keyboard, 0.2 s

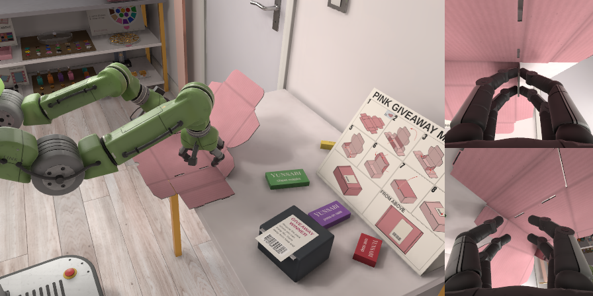R -43 628 849, 4 89 45, -99 -3 14, 41, tips 19 -33 147, 18 24 147, -18 23 147, -18 -23 147. L -127 637 1062, 64 69 35, -46 -1 89, 0, tips 18 6 145, 18 -6 146, -18 -6 146, -18 6 146. Base. Camera 1434, 1 58 82, 100 -2 0

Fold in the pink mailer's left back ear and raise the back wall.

R> d18 r5 s12 k1 q5 x13 thumb 0 6 0 index 0 -1 0 L> a6 f5 s4 i4 q1 l8
